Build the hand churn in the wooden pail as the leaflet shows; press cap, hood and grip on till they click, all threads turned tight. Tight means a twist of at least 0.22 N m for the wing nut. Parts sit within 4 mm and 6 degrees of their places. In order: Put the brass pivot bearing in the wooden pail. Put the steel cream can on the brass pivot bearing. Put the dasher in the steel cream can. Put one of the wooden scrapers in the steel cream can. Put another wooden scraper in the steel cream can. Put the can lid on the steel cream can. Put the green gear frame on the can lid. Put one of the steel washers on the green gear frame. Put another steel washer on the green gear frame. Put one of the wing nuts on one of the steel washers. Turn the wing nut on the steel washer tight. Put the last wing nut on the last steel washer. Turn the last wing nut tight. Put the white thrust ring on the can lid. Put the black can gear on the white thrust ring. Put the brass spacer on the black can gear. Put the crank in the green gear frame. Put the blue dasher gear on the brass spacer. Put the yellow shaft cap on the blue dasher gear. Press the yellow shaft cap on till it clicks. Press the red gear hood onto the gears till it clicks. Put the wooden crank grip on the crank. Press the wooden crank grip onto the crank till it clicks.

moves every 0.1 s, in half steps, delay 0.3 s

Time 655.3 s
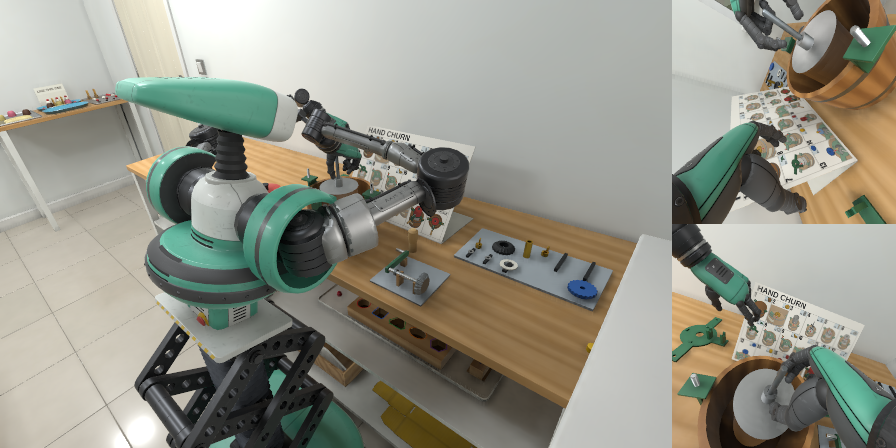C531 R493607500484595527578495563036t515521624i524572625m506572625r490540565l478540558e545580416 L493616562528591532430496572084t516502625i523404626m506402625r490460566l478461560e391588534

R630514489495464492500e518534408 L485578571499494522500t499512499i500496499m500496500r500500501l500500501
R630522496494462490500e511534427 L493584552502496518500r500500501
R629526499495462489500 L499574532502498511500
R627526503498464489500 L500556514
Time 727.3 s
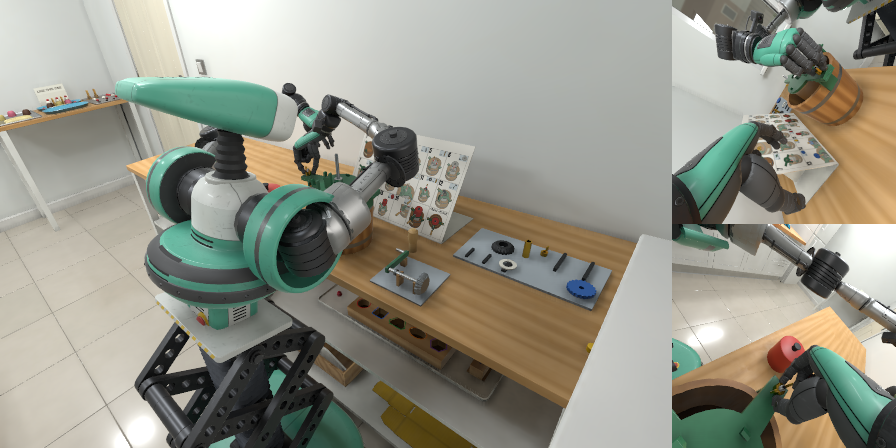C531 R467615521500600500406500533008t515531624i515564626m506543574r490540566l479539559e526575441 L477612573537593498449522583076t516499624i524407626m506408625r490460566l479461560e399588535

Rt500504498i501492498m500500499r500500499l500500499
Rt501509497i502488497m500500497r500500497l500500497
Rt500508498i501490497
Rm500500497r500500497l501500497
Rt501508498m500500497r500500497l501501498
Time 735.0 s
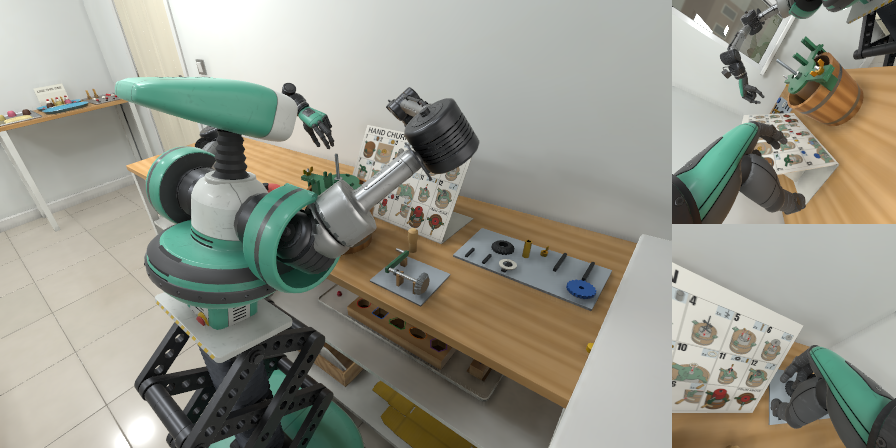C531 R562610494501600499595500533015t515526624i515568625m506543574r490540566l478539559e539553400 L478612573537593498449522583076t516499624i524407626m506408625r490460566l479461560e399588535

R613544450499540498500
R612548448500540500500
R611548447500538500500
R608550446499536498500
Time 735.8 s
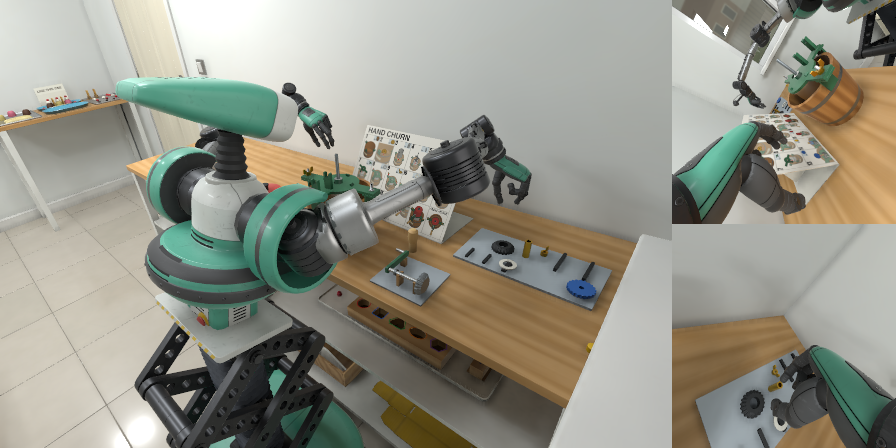C531 R608629473499600498597500477015t515526624i515568625m506543574r490540566l478539559e547570402 L478612573537593498449522583076t516499624i524407626m506408625r490460566l479461560e399588535

R561576462501518497500
R535568480499512498500
R515552493
R503528501
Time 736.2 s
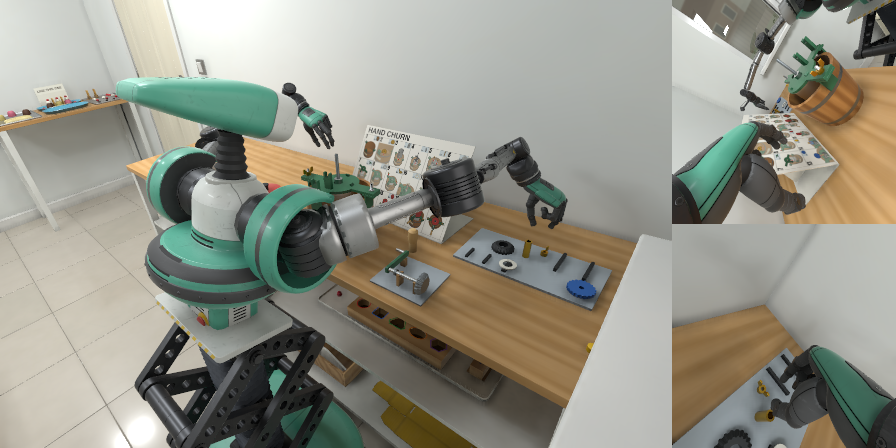C531 R626643462499600499591501459015t515526624i515568625m506543574r490540566l478539559e548581408 L478612573537593498449522583076t516499624i524407626m506408625r490460566l479461560e399588535

R498510501
hold
hold
hold
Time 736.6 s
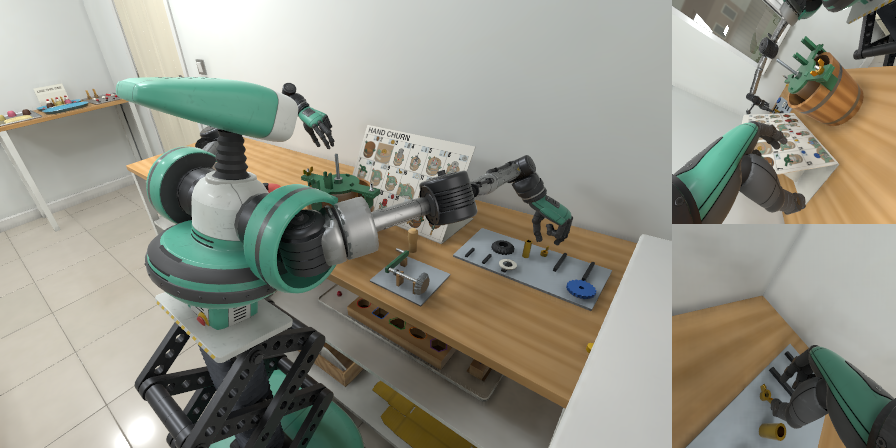C531 R630652461499600498589500455015t515526624i515568625m506543574r490540566l478539559e547589412 L478612573537593498449522583076t516499624i524407626m506408625r490460566l479461560e399588535

hold
hold
R501498502
hold
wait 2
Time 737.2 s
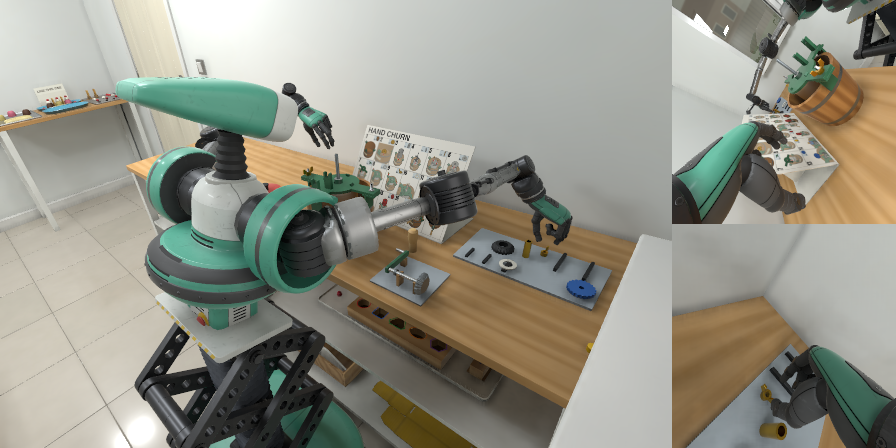C531 R629652461499600499590500455015t515526624i515568625m506543574r490540566l478539559e547589412 L478612573537593498449522583076t516499624i524407626m506408625r490460566l479461560e399588535

R497514499
R497528499502500499500
R497540499
R497542499
R497534502499500498500
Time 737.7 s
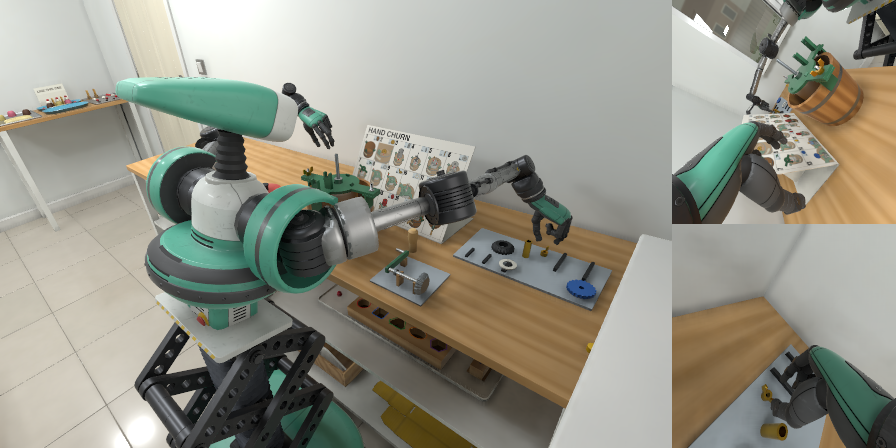C531 R629653461499600499590500455015t515526624i515568625m506543574r490540566l478539559e547589413 L478612573537593498449522583076t516499624i524407626m506408625r490460566l479461560e399588535

R498522501
R500508500
hold
hold
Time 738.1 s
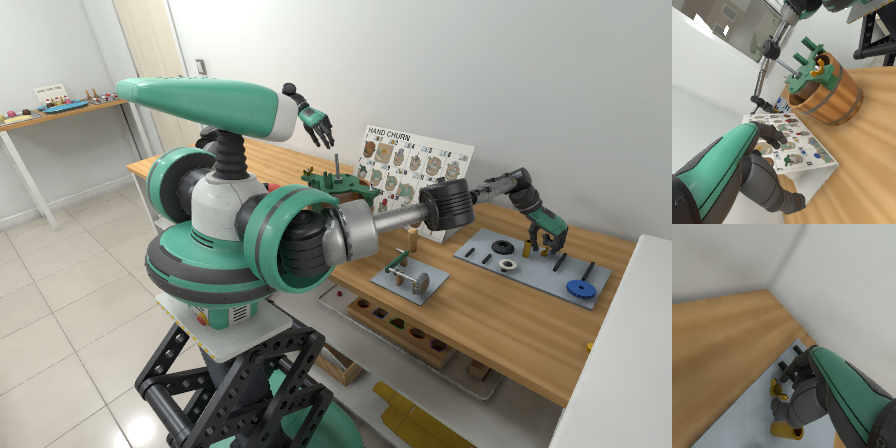C531 R629661461500600499590500455015t515526624i515568625m506543574r490540566l478539559e547593413 L478612573537593498449522583076t516499624i524407626m506408625r490460566l479461560e399588535

Rt501502500i500497500
Rt500504500i500495500
Ri500495500
Rt500503500i500495500
Rt500503500i500495500
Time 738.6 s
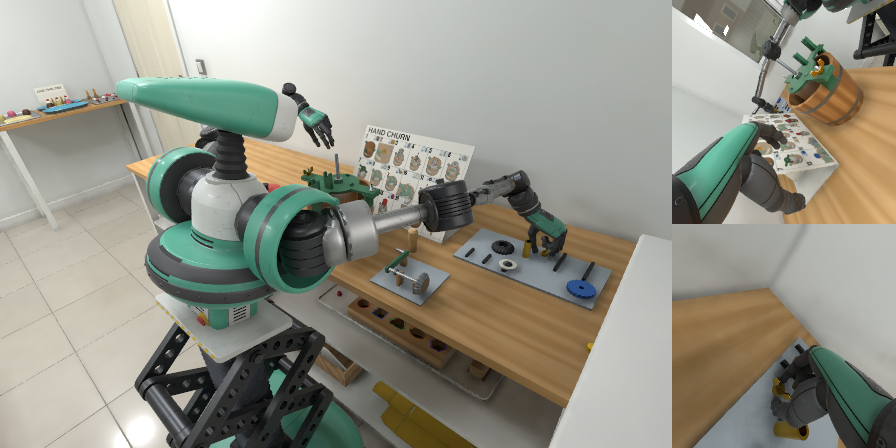C531 R629663461500600499590499455013t515527624i515567625m506543574r490540566l478539559e547594414 L478612573537593498449522583076t516499624i524407626m506408625r490460566l479461560e399588535

Rt500503500i500494500
Rt500503500i501494500
Ri501496498
R499500498t501508498i501492497m500500497r500500498l500501498
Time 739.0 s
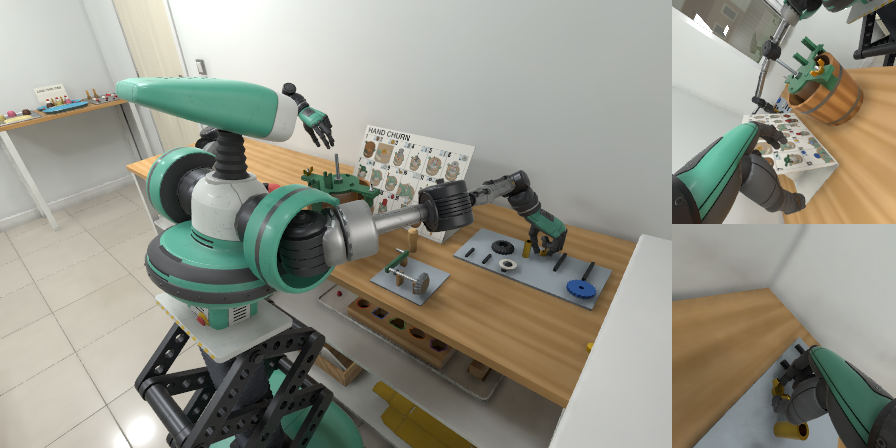C531 R629662461500600499590499455007t515531624i515561626m506543574r490540566l478539559e547594414 L478612573537593498449522583076t516499624i524407626m506408625r490460566l479461560e399588535

Rt502513496i502489495r500500497l501500497
Rm500500497r500500497l501501497
Rt501513496i502488496m500500497r500500497l501501497
Rm500500497r500500497
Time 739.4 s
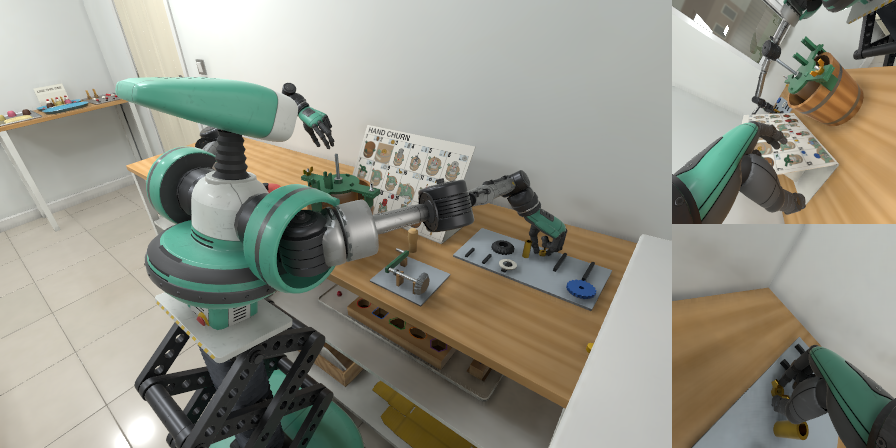C531 R629663461500600499590499455005t515531624i516559625m506543573r490540565l478539558e547594414 L478612573537593498449522583076t516499624i524407626m506408625r490460566l479461560e399588535

Rm500500497r500500497l500500498
Ri502487496m500500497r500500497l500500498
R500494500
R500476500m500500497r500501497l500501498
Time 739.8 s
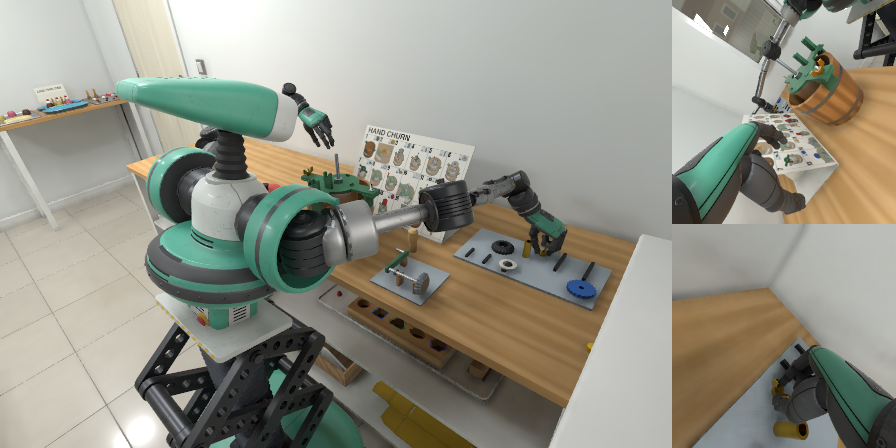C531 R629663461500600499590499455004t515532624i516559625m506544570r490540561l479540555e547594413 L478612573537593498449522583076t516499624i524407626m506408625r490460566l479461560e399588535

R498452501500498500500e502468489
R493420500500492500500t502512496m500500497l500501498e507444470
R481398503500482500500
R457392506501472502500m500501498r500501499l500501499
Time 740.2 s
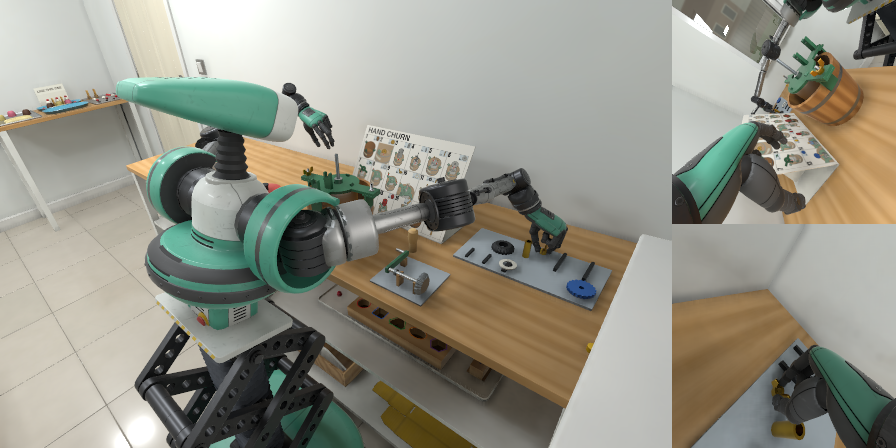C531 R629660461500600499590499455004t515532624i516559626m507544566r490541558l478541552e547593413 L478612573537593498449522583076t516499624i524407626m506408625r490460566l479461560e399588535

R429398512501464502500
R406412517500458500500
R394426520500452500500r499502499e494452416
R386438522499446503500
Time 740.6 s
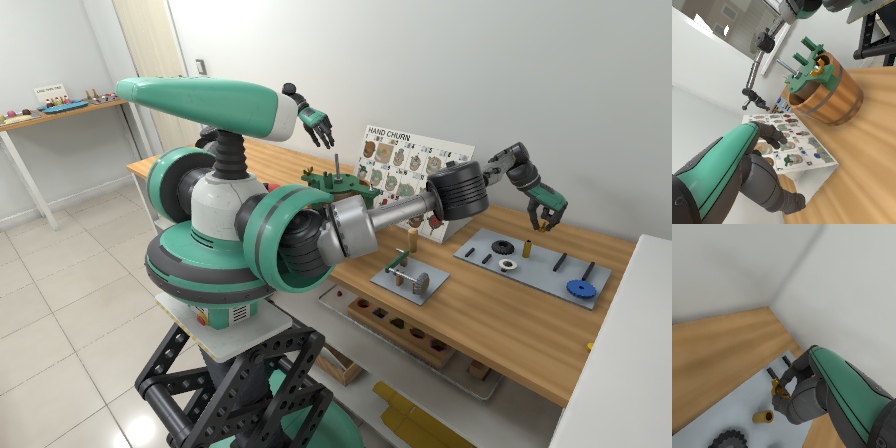C531 R623640462500600499595499469005t515532624i516559626m507544563r490541556l478542551e549581403 L478612573537593498449522583076t516499624i524407626m506408625r490460566l479461560e399588535

R383444521499444503500
R381448525499442503500
R380452524501440502500e492490453
R379454526499438503500e490490459
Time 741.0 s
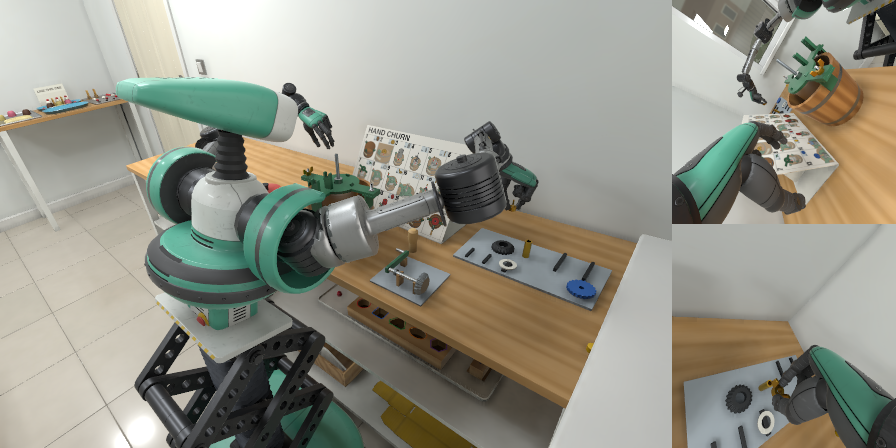C531 R605627466501600499600499498005t515532624i516559626m507545563r490543556l478542551e548571386 L478612573537593497449522583076t516499624i524407626m506408625r490460566l479461560e399588535

R379456526499438503500e491490468
R379458526499438503500
R379460526501440502500
R378462527499440503500
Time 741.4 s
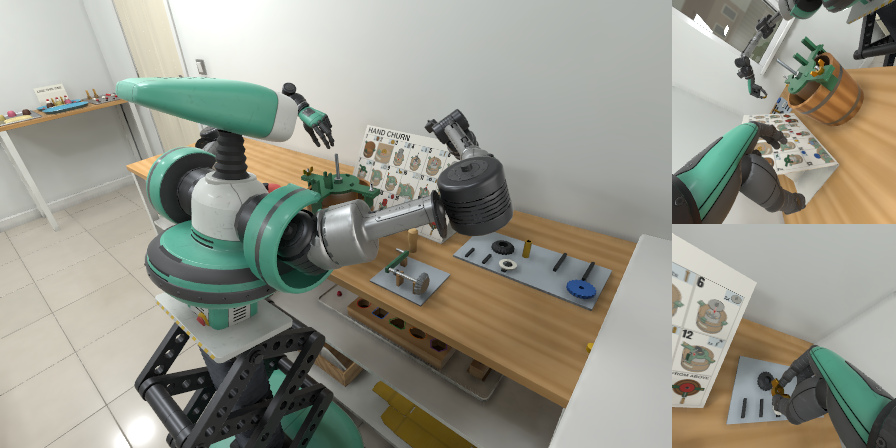C531 R581617470501600499593499538005t515532624i516559626m507545563r490543556l478542551e547569375 L478612573537593498449522583076t516499624i524407626m506408625r490460566l479461560e399588535

R377462530499442503500e495484508
R375462531499444503500e493476516
R375464531501448502500e493474523
R375468531501452502500e494474535
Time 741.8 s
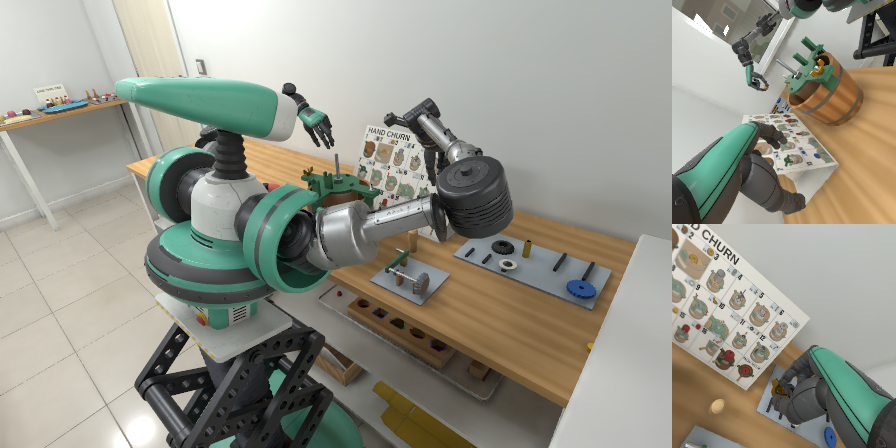C531 R556609475501600499569500572005t515532624i516559626m507545563r490543556l478542551e546567372 L478612573537593498449522583076t516499624i524407626m506408625r490460566l479461560e399588535

R377474530499458503500
R394492527499466503500
R417512522501476502500
R452530514501486502500
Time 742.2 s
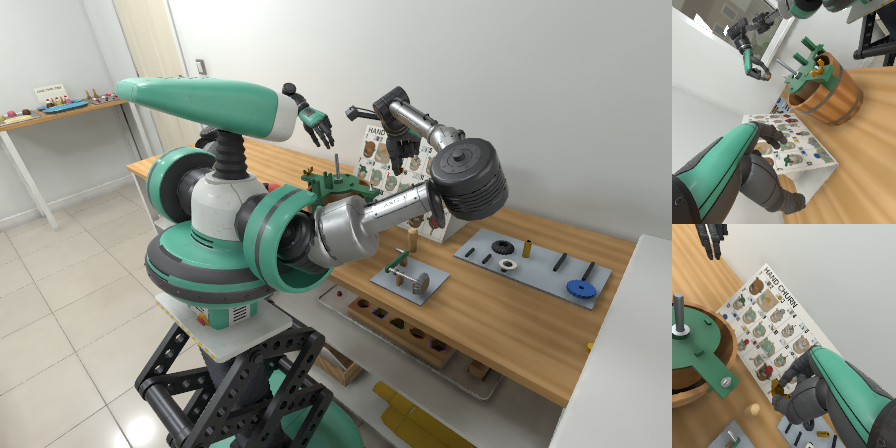C531 R529601482501600499535500594005t515532624i516559626m507545563r490543556l478542551e544562376 L478612573537593498449522583076t516499624i524407626m506408625r490460566l479461560e399588535

R478534507501492502500
R496524500
R500510500
hold
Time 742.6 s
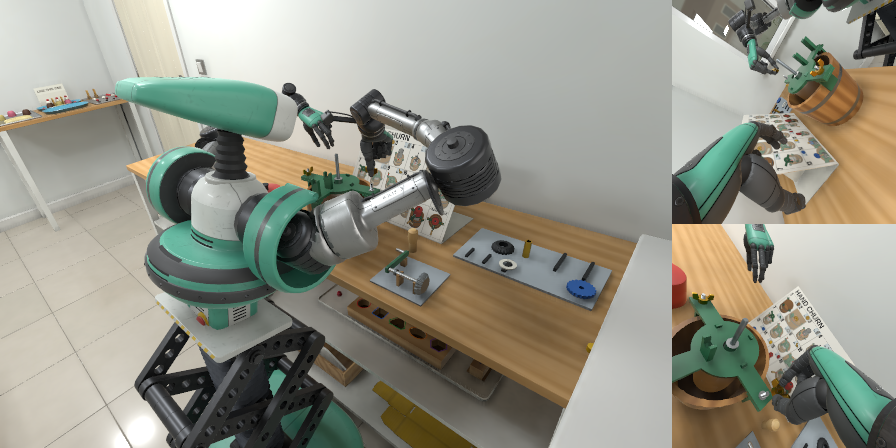C531 R514604486500600499521501598005t515532624i516559626m507545563r490543556l478542551e544560383 L478612573537593498449522583076t516499624i524407626m506408625r490460566l479461560e399588535

hold
R500504500503500501500
R500510500506500501500e501502490
R502516499506500501500
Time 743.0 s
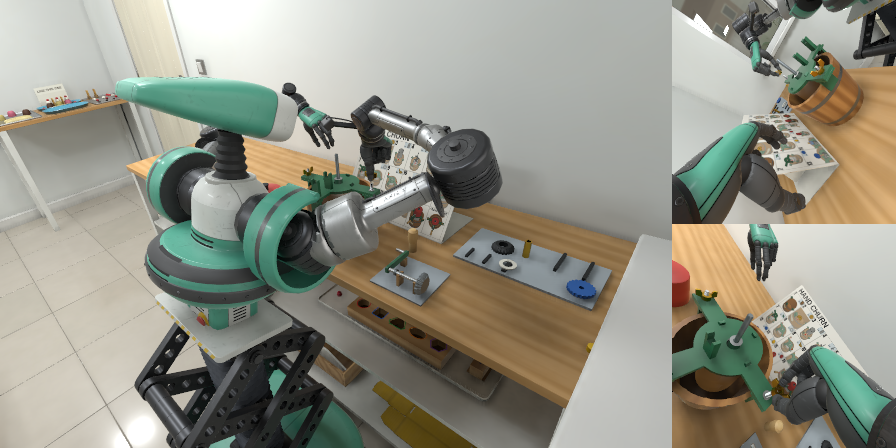C531 R514606486500600500520500598005t515532624i516559626m507545563r490543556l478542551e545561383 L478612573537593498449522583076t516499624i524407626m506408625r490460566l479461560e399588535

R500514500
R500514500
R500514500
R500518500
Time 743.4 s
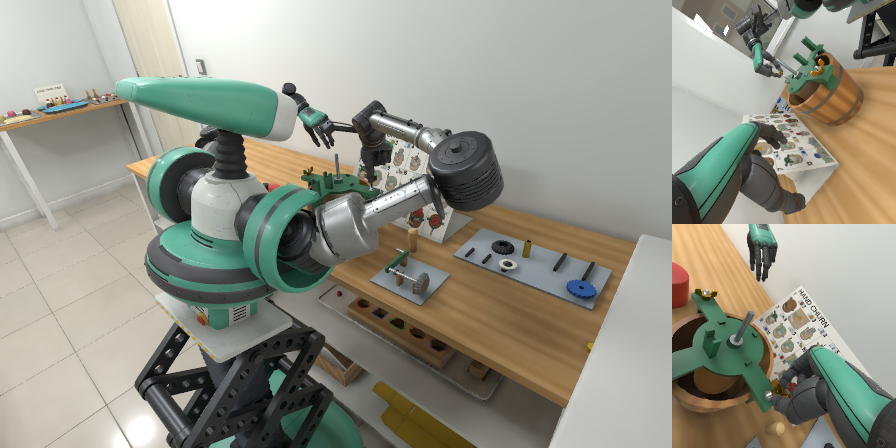C531 R514608486499600502520498598005t515532624i516559626m507545563r490543556l478542551e545562382 L478612573537593498449522583076t516499624i524407626m506408625r490460566l479461560e399588535

R499520498
R499514498
hold
hold
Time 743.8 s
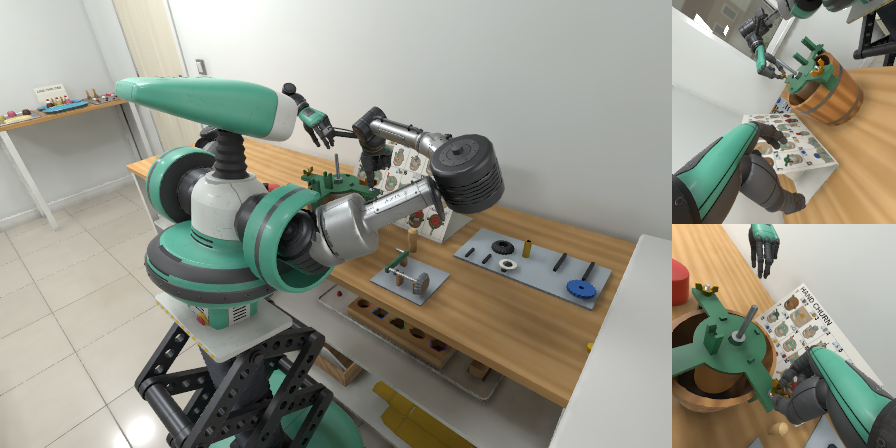C531 R514612486499600502520498598005t515532624i516559626m507545563r490543556l478542551e545563382 L478612573537593498449522583076t516499624i524407626m506408625r490460566l479461560e399588535

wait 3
R499500498
hold
hold
Rt501506499i501493498
Rt500499500i500499500
Ri500501500
Rt500498500i500501500
Rt500498500i500502500
R500500500t500497500i499502500
Rt500492500i499511499m500498503r500498504l500498503
Rt500490500i499512499m500497505l500499503
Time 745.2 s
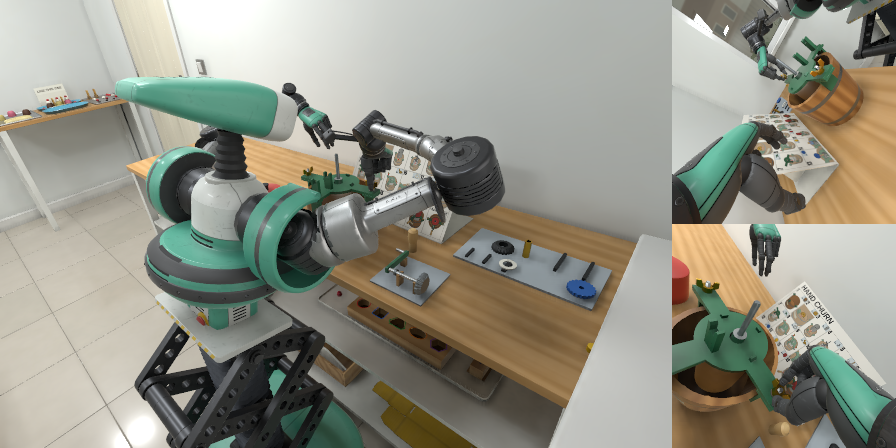C531 R514613486499600503520498598008t515530624i516561626m507545563r490543556l478542551e546564382 L478612573537593498449522583076t516499624i524407626m506408625r490460566l479461560e399588535

Rt500493500m500499507r500498507l501498506
Rm500500506r500500504l501500504
Ri500501500m500501506r500500504l500500503
Rl500500502
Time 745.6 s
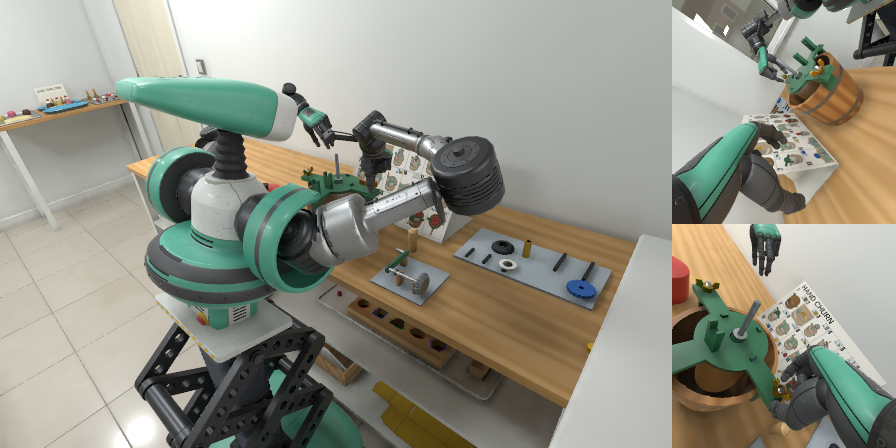C531 R514614486499600502520498598021t515522624i515572625m507542567r490541559l478541553e546564382 L478612573537593498449522583076t516499624i524407626m506408625r490460566l479461560e399588535

R504496491500498500500r500500502
R513490473500492500500r500500502
R519488462500488500500l501500501
R519492462500488500500r500499501
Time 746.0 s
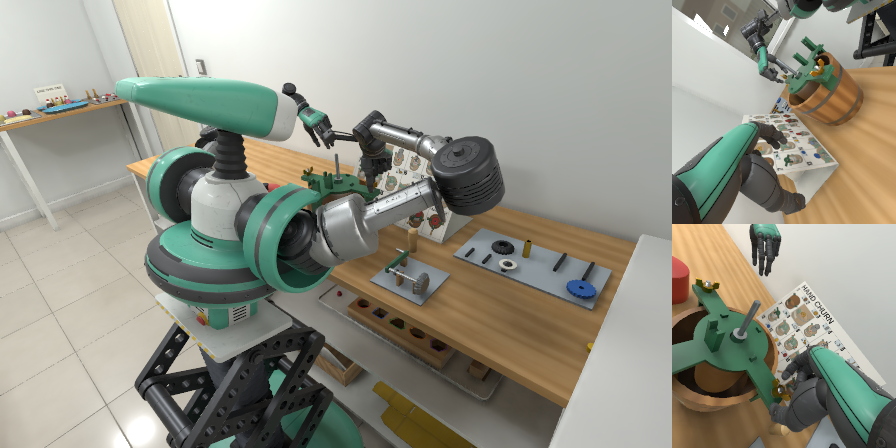C531 R514614486499600502520498598024t515520624i515574625m507543574r490541564l478540558e546564382 L478612573537593498449522583076t516499624i524407626m506408625r490460566l479461560e399588535

R510498468500488500500l500499501
R501500471500486500500l500499501
R490500473498486501500
R481500477498486501500i501496500
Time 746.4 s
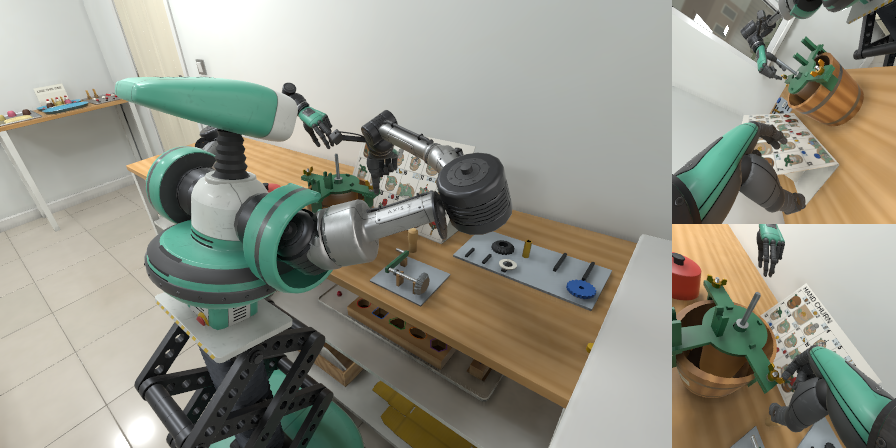C531 R517612479499600503512497599024t515520624i515574625m507543574r490541566l479540559e546567375 L478612573537593498449522583076t516499624i524407626m506408625r490460566l479461560e399588535

R476500484500488500500e496498490
R471500495500488500500i501494500
R471500506500486500500i501495500
R474500519500486500500
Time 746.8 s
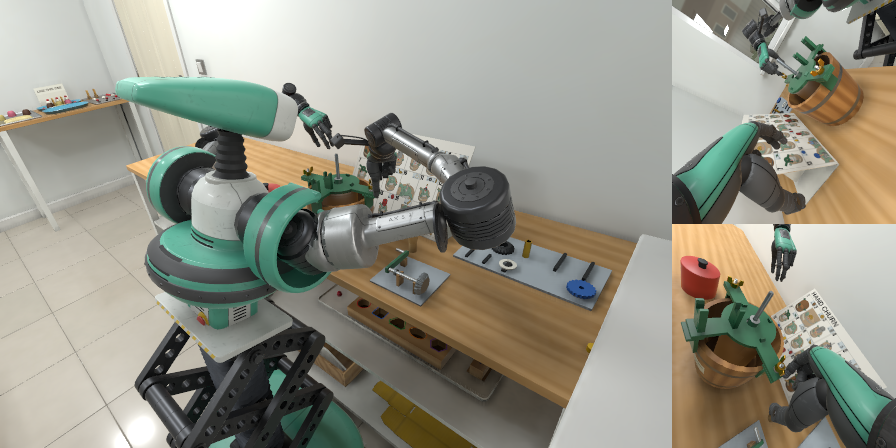C531 R515612474498600502503498600025t515520624i514576625m507543574r490540566l478539560e546571369 L478612573537593498449522583076t516499624i524407626m506408625r490460566l479461560e399588535

R484500527500486500500i501499500
R493500530500486500500i501501500
R506500532500486500500i501503500
R516502530500488500500i500505500
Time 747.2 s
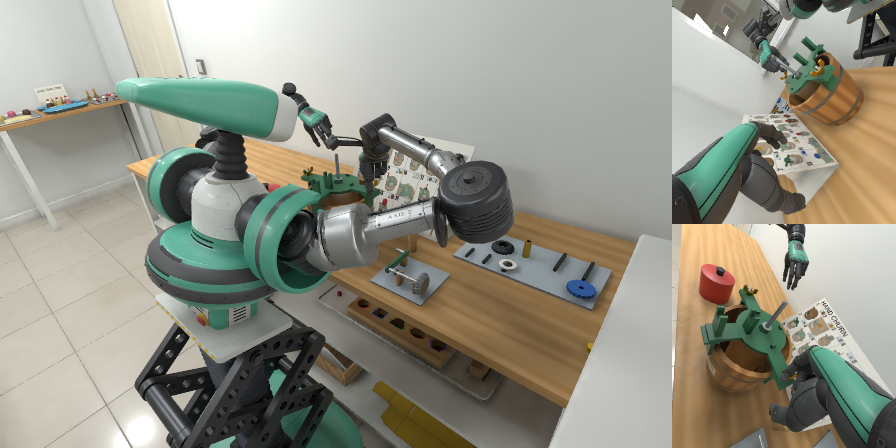C531 R510612476498600502494498600022t515520624i515569625m507543574r490540566l478539560e546569371 L478612573537593498449522583076t516499624i524407626m506408625r490460566l479461560e399588535

R525500524500488500500i500506501
R531500516500488500500i499507501
R535500504500488500500i499506501 L500500500
R538500493500488500500i498506500
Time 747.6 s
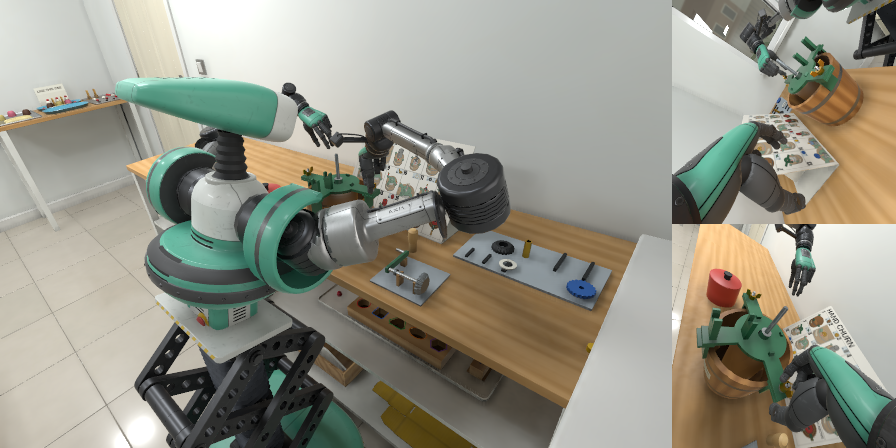C531 R511612481498600502486498599021t515520624i516568625m507543574r490540566l478539560e547569377 L478612573537593498449522583076t516499624i524407626m506408625r490460566l479461560e399588535

R533500484500488500500
R524500475500488500500e499510472
R514498470500488500500i499497500
R503498467500486500500i499494500
